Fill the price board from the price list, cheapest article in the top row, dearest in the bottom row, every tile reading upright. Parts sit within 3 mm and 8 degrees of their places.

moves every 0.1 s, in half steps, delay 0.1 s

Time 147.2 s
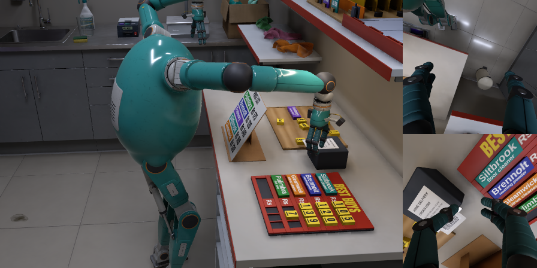C527 R603679580502600498434500425041t500470646i512528647m488528646e531607559 L494636786499600500465500594126t500575645i512426647m488426647e428602811

R555502611501536502500
R557500610500536500500
R558502612502536499500
R555512611503536501500
R553524608503538501500
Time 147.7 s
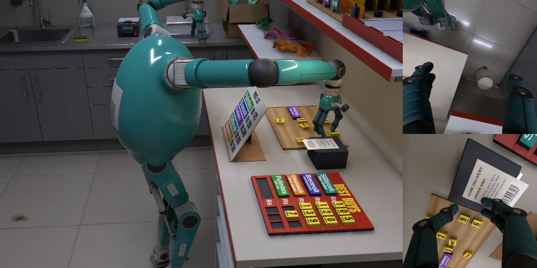C527 R619678610501600499412501452041t500470646i512528647m488528646e552610577 L494636786499600500465500594126t500575645i512426647m488426647e428602811

R552536606502538499500
R551542602500534500500
R543542586500530500500
R534538568502524499500
R525530546502518499500
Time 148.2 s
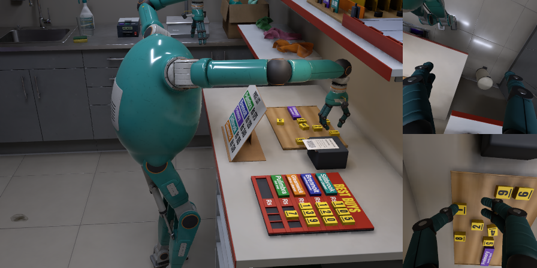C527 R631686636500600500402500481041t500470646i512528647m488528646e567619604 L494636786499600500465500594126t500575645i512426647m488426647e428602811

R516520528502512499500
R506510513
hold
R500500500
hold
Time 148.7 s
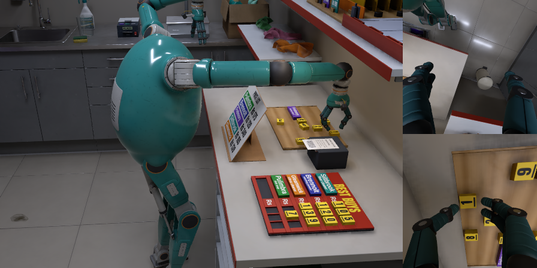C527 R636692645500600501400500493041t500470646i512528647m488528646e569623613 L494636786499600500465500594126t500575645i512426647m488426647e428602811

R502502499
R504510500498498501500
R506520499
R504524498
R502520499t500505500i500496500m500496500
R502514499i500495500m500495500
